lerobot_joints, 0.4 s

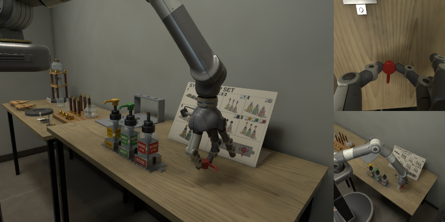R joints 30 65 -15 82 17 41 -77, 545 -399 70, 5 0 -100, 99 14 5, 25, tips 0 -26 175, 30 100 174, 0 23 178, -30 107 171. Torso joints 925. Base. Camera 88 -882 381, 52 82 -23, 85 -53 3
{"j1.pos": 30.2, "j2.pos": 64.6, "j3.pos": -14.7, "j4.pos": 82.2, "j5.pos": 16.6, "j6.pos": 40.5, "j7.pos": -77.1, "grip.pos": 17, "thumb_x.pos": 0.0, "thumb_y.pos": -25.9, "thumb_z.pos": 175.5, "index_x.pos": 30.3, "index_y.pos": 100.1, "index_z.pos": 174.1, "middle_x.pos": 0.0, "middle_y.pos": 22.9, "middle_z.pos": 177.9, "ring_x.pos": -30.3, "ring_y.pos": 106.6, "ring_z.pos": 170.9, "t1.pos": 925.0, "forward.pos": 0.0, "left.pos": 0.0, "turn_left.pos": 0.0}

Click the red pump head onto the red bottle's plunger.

{"j1.pos": 20.6, "j2.pos": 52.4, "j3.pos": -22.8, "j4.pos": 97.1, "j5.pos": 22.7, "j6.pos": 41.3, "j7.pos": -55.3, "grip.pos": 7, "thumb_x.pos": 0.0, "thumb_y.pos": -13.7, "thumb_z.pos": 171.6, "index_x.pos": 30.3, "index_y.pos": 94.7, "index_z.pos": 176.3, "middle_x.pos": 0.0, "middle_y.pos": 3.3, "middle_z.pos": 170.9, "ring_x.pos": -30.3, "ring_y.pos": 100.8, "ring_z.pos": 173.9, "t1.pos": 925.0, "forward.pos": 0.0, "left.pos": 0.0, "turn_left.pos": 0.0}
